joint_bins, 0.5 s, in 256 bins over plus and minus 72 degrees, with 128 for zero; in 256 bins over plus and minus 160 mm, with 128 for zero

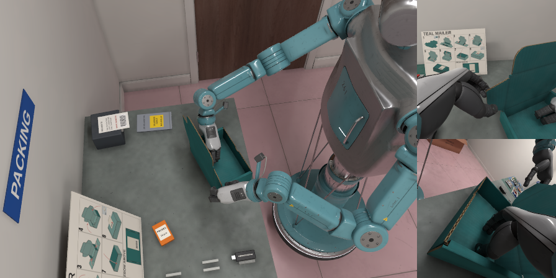R joints 54 6 -42 42 72 -69 -86, 548 -62 18, 11 3 -99, -11 99 2, 35, tips 16 24 123, 21 74 125, 4 75 125. L joints 27 26 -25 106 27 -64 63, 547 143 147, 17 -58 -79, -95 -30 2, 29, tips 15 -25 125, 21 -69 125, 4 -69 125. Torso joints 369. Base. Camera 647 649 1211, -7 -55 -84, -99 16 -2

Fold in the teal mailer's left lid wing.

128 128 128 128 128 128 128 107 128 128 128 128 128 128 128 128 128 128 126 127 126 126 130 128 48 128 124 128 128 133 128 128 133 128 128 128 128 128
